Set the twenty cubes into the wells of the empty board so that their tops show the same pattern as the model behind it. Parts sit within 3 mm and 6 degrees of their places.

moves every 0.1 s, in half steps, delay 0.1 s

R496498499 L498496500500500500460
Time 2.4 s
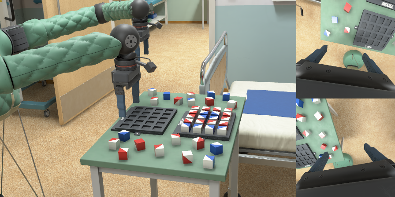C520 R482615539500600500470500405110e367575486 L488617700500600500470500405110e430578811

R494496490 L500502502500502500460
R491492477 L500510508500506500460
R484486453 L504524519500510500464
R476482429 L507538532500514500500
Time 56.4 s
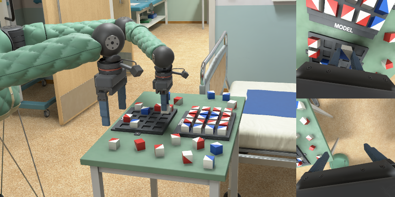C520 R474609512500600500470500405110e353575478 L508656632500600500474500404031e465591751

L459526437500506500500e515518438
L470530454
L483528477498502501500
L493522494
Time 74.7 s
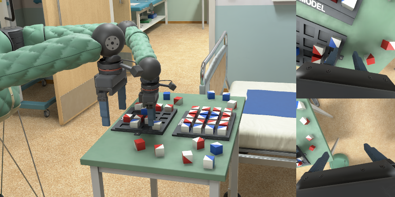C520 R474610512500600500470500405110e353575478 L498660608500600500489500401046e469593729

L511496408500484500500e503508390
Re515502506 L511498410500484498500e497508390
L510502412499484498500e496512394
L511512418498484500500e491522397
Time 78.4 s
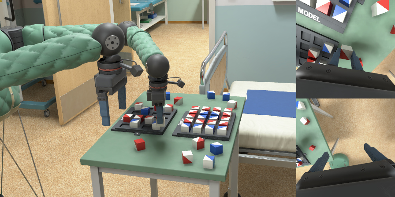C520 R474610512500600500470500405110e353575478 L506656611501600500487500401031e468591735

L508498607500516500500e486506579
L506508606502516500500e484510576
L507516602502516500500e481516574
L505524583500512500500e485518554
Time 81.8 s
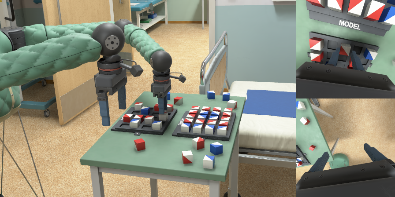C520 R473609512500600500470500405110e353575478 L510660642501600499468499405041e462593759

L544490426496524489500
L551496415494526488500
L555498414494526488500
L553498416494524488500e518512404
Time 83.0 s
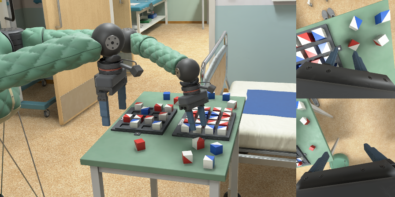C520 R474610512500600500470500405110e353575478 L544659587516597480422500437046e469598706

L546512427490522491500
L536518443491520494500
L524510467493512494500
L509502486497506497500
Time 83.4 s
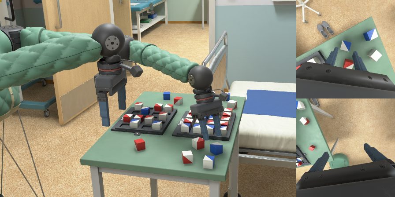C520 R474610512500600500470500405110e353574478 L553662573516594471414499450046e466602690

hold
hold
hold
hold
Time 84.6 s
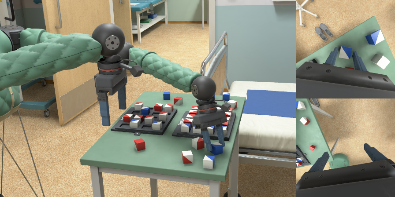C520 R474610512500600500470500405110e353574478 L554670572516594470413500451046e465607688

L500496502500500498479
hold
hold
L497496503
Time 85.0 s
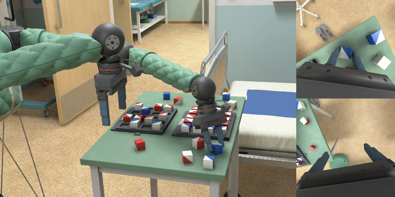C520 R474610512500600500470500405110e353574478 L554670571517594470413500451031e465607688

L497492503
L494474507
L491450512500504500490
L481432530498512500500e507480524
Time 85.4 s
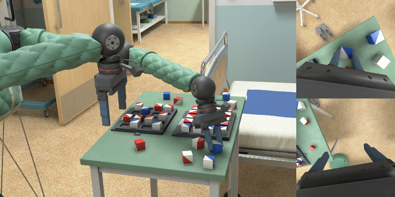C520 R474610512500600500470500405110e353574478 L553667572517594470413501451031e466605691

L469430552498518500500e512478556
L458442574500520502500e510486582
L449464587500522502500e510500589
L446482590500524502500e502512595
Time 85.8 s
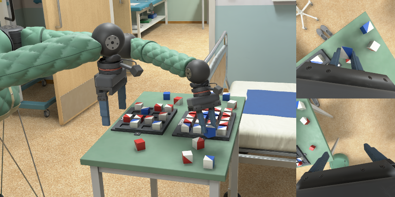C520 R473609512500600500470500405110e353575478 L546655584513594468407501463031e469600712

L444494590501524502500e498514590
L445498588501524502500
L444498590500524500500
L446498592500524500500
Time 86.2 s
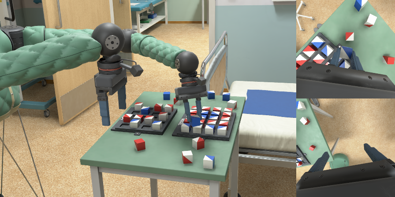C520 R474610512500600500470500405110e353575478 L535654602507594466402501480031e468601735

L446498592500524502500e485512581
L446500590500524502500e481508580
L446500590500524502500
L444500590501524502500
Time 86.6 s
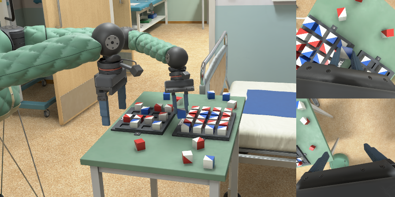C520 R474609512500600500470500405110e353574478 L524654621502594465400501497031e463602756

L444500592502524500500
L446498590500524500500
L446500590500524502500e469506571
L444510592500524502500e465508572
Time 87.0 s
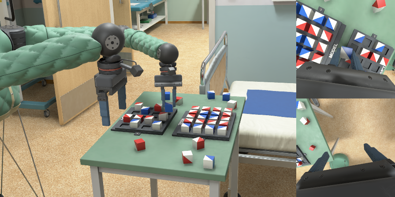C520 R474609512500600500470500405110e353575478 L512654640496594466401501514031e455603775

L447520584500522502500e464516566
L457534572500516500500e469516552
L470538550502510500500e481516530
L483534527
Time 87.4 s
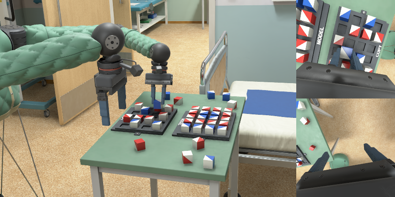C520 R473609512500600500470500405110e353575478 L502659657491594467404501528031e448605788

L493528511500502500500
L497516503
L498506501500500500500
hold
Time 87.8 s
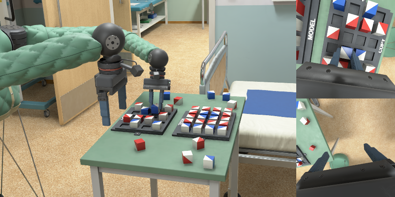C520 R474610512500600500470500405110e353575478 L501665659490594467404500529031e447607789

hold
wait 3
L500498500
hold
L498496500
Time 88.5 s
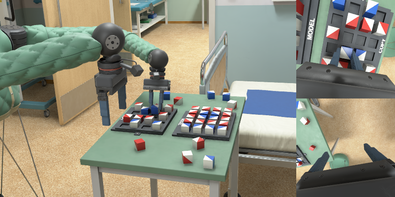C520 R474609512500600500470500405110e353575478 L501665659490594467404500529031e447607789

hold
hold
L498500500
L498502500
L498508500
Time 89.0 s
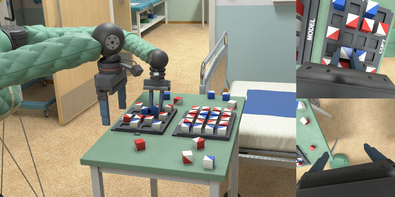C520 R474609512500600500470500405110e353575478 L501666658490594467404500529031e447607789

L498512500
L498510501
L498506501
L500500500
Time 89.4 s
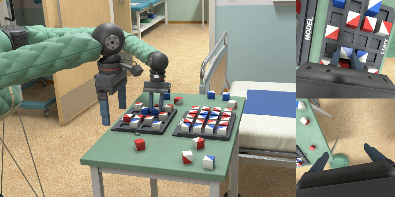C520 R474609512500600500470500405110e353575478 L501668658490594467404500529031e447608789

hold
hold
L498496501
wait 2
L498498500500502500510
L498498500500502500505
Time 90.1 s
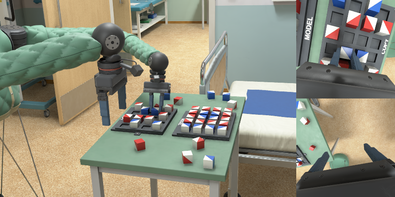C520 R474609512500600500470500405110e353575478 L501668658490594467404500529031e447608789

hold
hold
hold
hold
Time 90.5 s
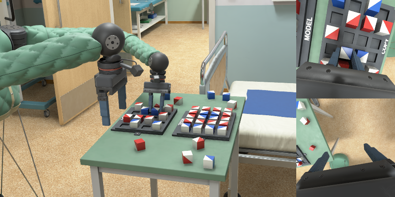C520 R474609512500600500470500405110e353575478 L501668658490594467405500530036e447608789

L500488502
L500474502
L499462504
L501456506498502500500
L512462519493504503510
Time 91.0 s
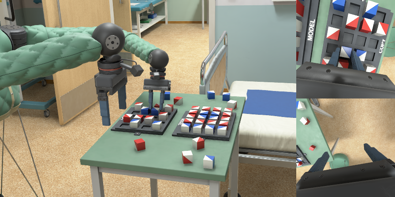C520 R474609512500600500470500405110e353575478 L501663659490594467405500530036e447606789

L526474539486510505500e491502514
L538488556480514508500e485510521
L550494567477516509500
L555498574477516509500
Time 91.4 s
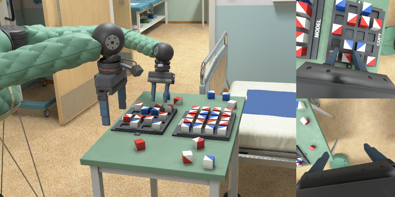C520 R474609512500600500470500405110e353575478 L508659668483589458407500538046e443607795

L555498574479516510500
L552500576479516510500
L551504571479516511500e508520485
L548508569481516512500
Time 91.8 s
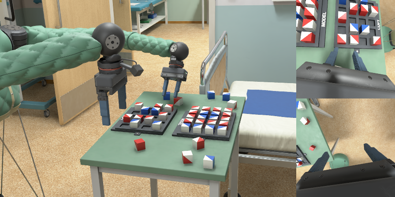C520 R474609512500600500470500405110e353575478 L520659684471580447413500549046e441611797

L540508557483514510500
L528508539488510507500
L515504522493506503500
L503498507
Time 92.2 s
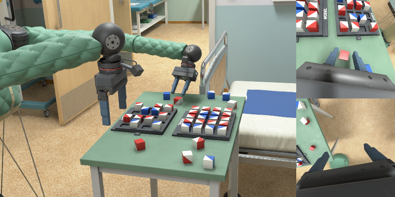C520 R474609512500600500470500405110e353575478 L528661695460571442418500557046e442615795

L498496501500500500500
hold
L499498498
hold
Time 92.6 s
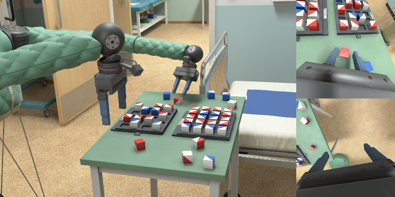C520 R474609512500600500470500405110e353575478 L528661695460570441418500557046e442615795

hold
L498512500
L496528499502500500500
L496534499
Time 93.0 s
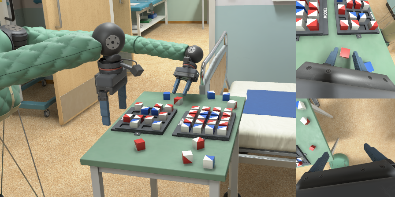C520 R474609512500600500470500405110e353575478 L528664695460570442418500557046e442616794

L498530500e511512480
L500520500
L500508500
L498502501
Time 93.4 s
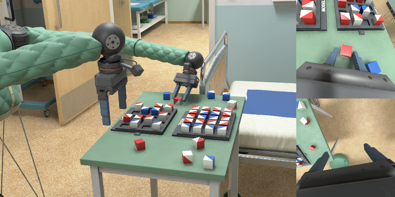C520 R474609512500600500470500405110e353575478 L528670695459571442418500557046e442617793

hold
L498496500500500500479
hold
hold
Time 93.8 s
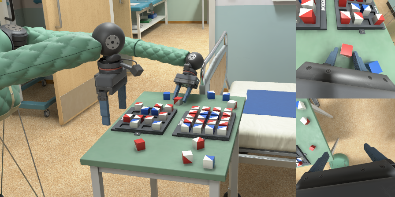C520 R474609512500600500470500405110e353575478 L528670695459571442418500557035e442617793

hold
hold
hold
L496484499500500498500
L496462499502500499490
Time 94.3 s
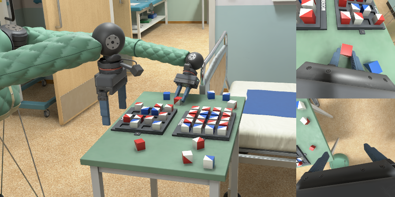C520 R474609512500600500470500405110e353575478 L528669695460571442418500557031e442617794

L496442493510498494500
L491430484517496488500
L487436474525494481500e514456493
L486458470529494480500
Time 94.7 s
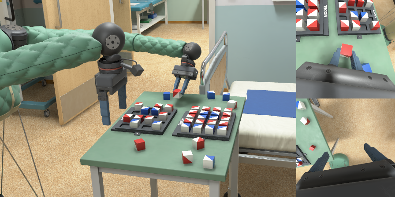C520 R474609512500600500470500405110e353575478 L527657692467580450416500555031e442609796

L487476468531494481500
L485490468531492481500
L485496468531492481500
L485496466533494481500
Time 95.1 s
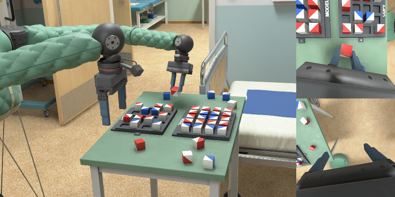C520 R474609512500600500470500405110e353575478 L524655685483594469413500550031e445603793

L485496468533494483500
L483496467533492483500e532478452
L483498467533492483500e533478448
L485496466533494483500e534476444
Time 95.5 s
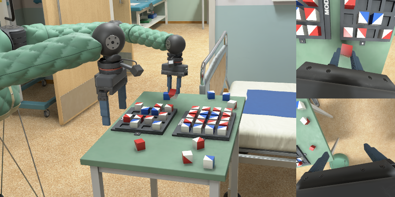C520 R474609512500600500470500405110e353574478 L521655678496600493411500545031e450598786

L485498468533494483500
L485496468535492483500
L485496468534492485500
L485496468534494485500
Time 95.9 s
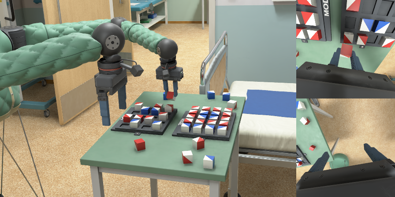C520 R474609512500600500470500405110e353575478 L518655671507598518408500540031e456593774

L485496468534494485500
L484498470534492485500
Re515506506 L485498468534492487500e532474407
L485498468534494487500e530448396
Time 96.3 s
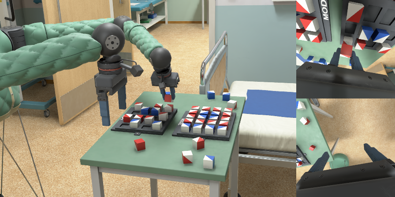C520 R474609512500600500470500405110e353575478 L516655664516589543406500535031e463588758

L485500468534494487500e526436389
L484510470534492487500e521450386
L487522474529494490500e517472393
L490528481520496494500e511478408
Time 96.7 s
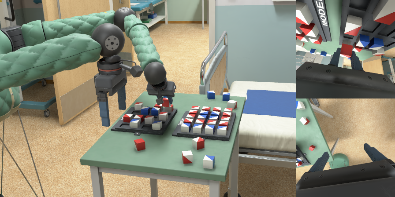C520 R473610512500600500470500405110e353575478 L513658656521574564405500531031e467576737

L492530490509498496500e507488434
L495526497e504496456
L498516500500500500500e503502468
L500510502
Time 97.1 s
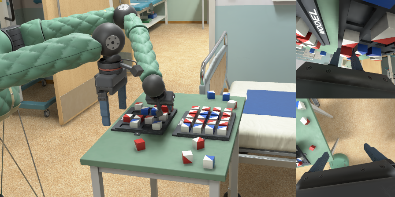C520 R474609512500600500470500405110e353575478 L512664655521571568404500530031e467572729

hold
L498500501
L498498501
hold
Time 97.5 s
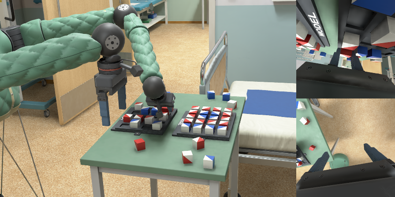C520 R474610512500600500470500405110e353575478 L512664655521571568405500530031e467572729

hold
hold
hold
L499498504
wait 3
L497498503
L497502505
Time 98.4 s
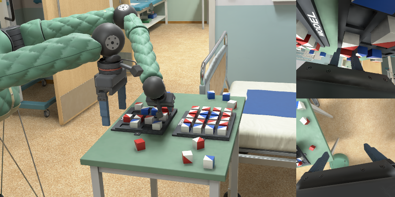C520 R474610512500600500470500405110e353575478 L512664655521571568405500530031e467572729

L499508504
L500512502
L500510502
L499508504
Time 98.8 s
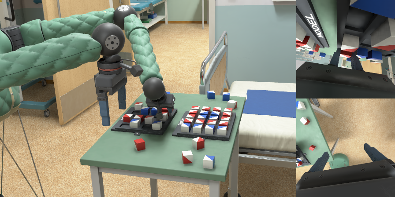C520 R474609512500600500470500405110e353575478 L512667655521571568405500530031e467574729

hold
hold
L497498503500498500510
L498498501500498500505
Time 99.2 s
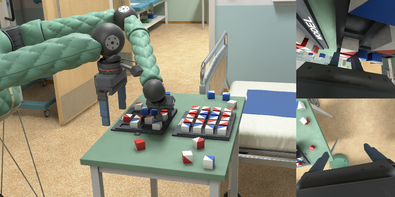C520 R474610512500600500470500405110e353575478 L512667655521571568404500530031e467574729

L500498502500500500500
hold
L497494503
L498480501
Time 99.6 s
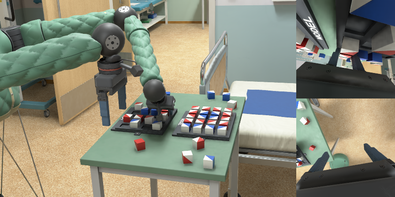C520 R474609512500600500470500405110e353575478 L512668655521571568404500529036e467574729

L500464502
L500454502
L503456507498500500510
L517468514491500502500e498490510
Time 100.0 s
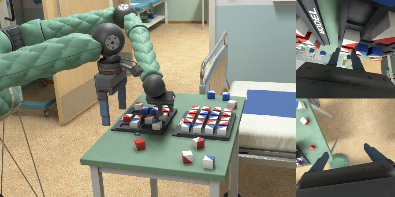C520 R474609512500600500470500405110e353575478 L512660655521571568404500529036e467570731

L537480527485500505500
L556492540480500506500
L573498550478500507500
L580498554478500507500
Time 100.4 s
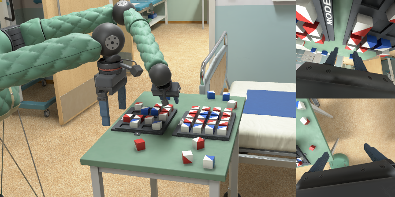C520 R474610512500600500470500405110e353575478 L522657662518579559404500529046e465570742

L580496554476502507500e496520536
L580496552476502507500
L580496554476500505500
L580498554476500505500
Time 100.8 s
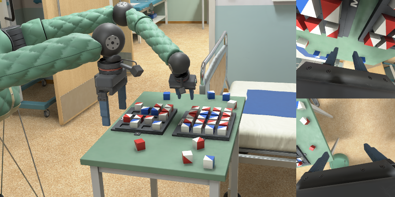C520 R473609512500600500470500405110e353575478 L540657673513589544405500530046e463573752

L578498553478502507500
L578498553478502507500e504532499
L580498554476500507500e506532491
L582496554476500507500e508534481
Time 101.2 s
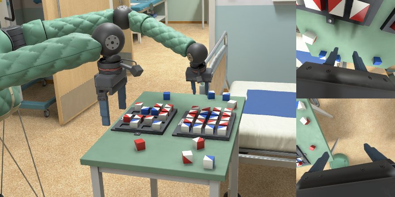C520 R474609512500600500470500405110e353575478 L557657684508595528405499530046e463578756

L578498551476500505500
L578504551476500505500
L576516551478502505500
L568520545480502506500
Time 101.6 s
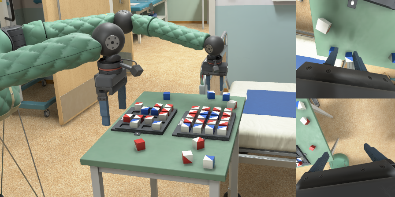C520 R474609512500600500470500405110e353575478 L575658695503599511405500530046e464586753

L555520537482500506500
L532514522487500503500
L510506509
L500498502
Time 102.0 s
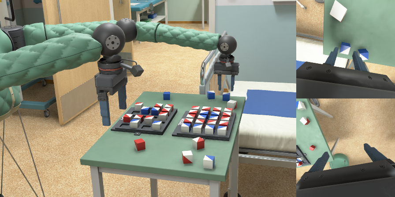C520 R474610512500600500470500405110e353575478 L585663702499600500405499531046e466592746

hold
hold
hold
L498498501
